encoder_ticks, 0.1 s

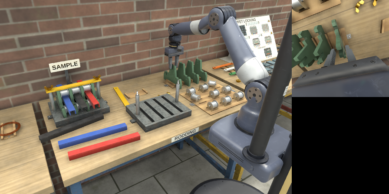R joints -1 53 51 0 76 1, 654 7 122, 1 0 -100, 1 100 0, 34. Torso joints 484. Base. Camera -373 806 633, 75 -44 -50, -51 -86 0
2040,2651,2628,2047,2909,2061,34,484,0,0,2048

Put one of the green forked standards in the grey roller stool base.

2041,2658,2637,2047,2892,2061,34,484,0,0,2048
